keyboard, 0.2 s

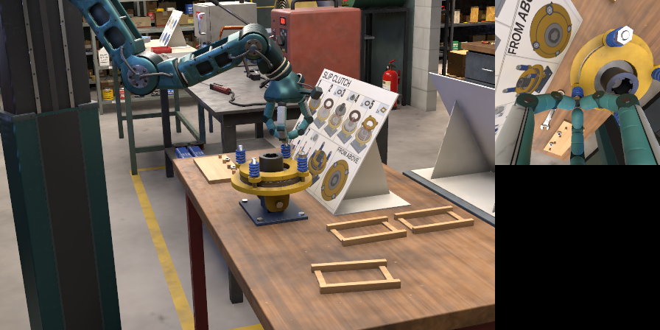R 77 377 1424, 0 100 0, -96 0 -29, 10, tips 0 -13 137, 11 7 137, -12 7 137. Base. Camera 529, -1 29 96, 100 4 0

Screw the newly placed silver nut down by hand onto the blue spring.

> r4 q16 z8 thumb 0 -1 1 index 1 1 1 middle -1 1 1
